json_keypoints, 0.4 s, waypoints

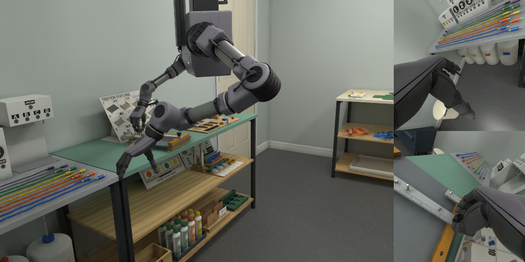R 316 -448 73, 0 0 -100, 59 81 0, 24, tips 15 27 124, 22 67 125, 5 66 125, -11 40 66, -27 37 59. L 320 390 133, 0 0 -100, -100 0 0, 96, tips 15 12 123, 26 -105 124, 5 -106 125, -16 -106 122, -40 -102 103. Base. Camera 284 1428 541, -16 -95 -26, -98 17 -4
{"right": {"points": [316.5, -448.1, 192.7, 302.9, -466.2, 72.8, 329.0, -430.2, 72.7], "thumb": [14.7, 27.1, 124.3], "index": [22.3, 66.8, 124.9], "middle": [5.0, 66.3, 124.9], "ring": [-11.3, 39.9, 65.6], "little": [-27.0, 37.2, 59.0]}, "left": {"points": [320.4, 389.7, 253.1, 262.4, 389.7, 133.1, 378.4, 389.7, 133.1], "thumb": [15.0, 12.0, 123.1], "index": [25.9, -105.4, 124.4], "middle": [5.0, -106.2, 125.3], "ring": [-16.1, -106.3, 121.7], "little": [-39.7, -102.0, 103.2]}, "base": [0.0, 0.0, 0.000]}

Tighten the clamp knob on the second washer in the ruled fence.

{"right": {"points": [316.9, -448.9, 192.2, 302.2, -460.9, 72.2, 330.4, -436.8, 72.1], "thumb": [15.5, 32.3, 123.5], "index": [21.8, 61.1, 125.1], "middle": [5.0, 62.9, 124.6], "ring": [-11.5, 40.1, 64.9], "little": [-27.2, 37.2, 59.1]}, "left": {"points": [320.5, 389.8, 253.4, 262.4, 389.7, 133.4, 378.4, 389.7, 133.4]}, "base": [-0.3, -0.5, 0.000]}
